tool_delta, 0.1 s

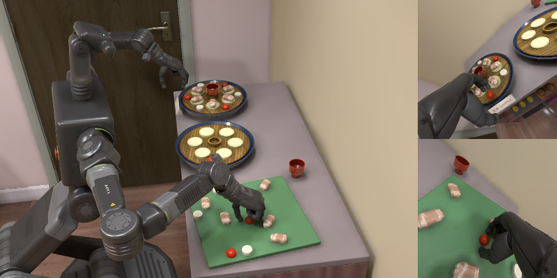R 70 1034 1038, 0 100 0, 100 0 8, 23, tips 15 20 124, 15 74 125, 6 43 74, -10 41 65, -22 39 60. L -190 944 1714, 0 100 0, -100 0 -5, 62, tips 15 -8 124, 24 -85 126, 6 -86 126, -10 -40 66, -22 -39 60. Base. Camera 1063, -3 58 81, 100 5 0

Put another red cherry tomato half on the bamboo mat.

R500500501500500500501t500501501i500501501m500500500r500500500l500500500 L500500500500500500501t500501500i500500500m500500500r500500500l500500500 B500500500
